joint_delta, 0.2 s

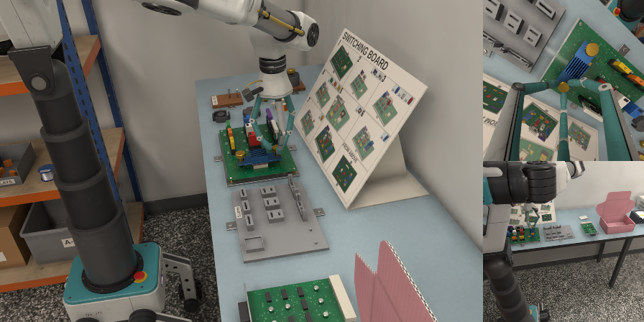R joints 84 35 -115 82 -91 61 132, 535 -146 47, 0 1 -100, -10 100 1, 19, tips 0 -16 199, 15 8 200, -14 8 199. Torso joints 484. Base. Camera 388 -1090 616, 5 84 -53, 99 -12 -9

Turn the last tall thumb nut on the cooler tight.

R497502507501496503770485t500511496i481491492m516490493 B500500500
